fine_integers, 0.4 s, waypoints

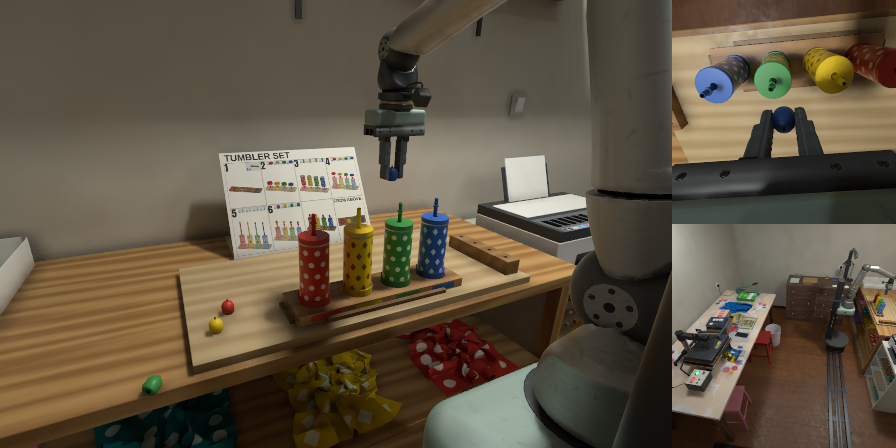R 473 34 275, 0 1 -100, 0 100 1, 22. Base. Camera -148 447 419, 86 -40 -33, -42 -91 1
47309,3403,27535,-53,31398,114,2194,0,0,0

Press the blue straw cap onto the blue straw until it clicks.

46216,-5639,28721,-46,31406,49,0,1,10,0
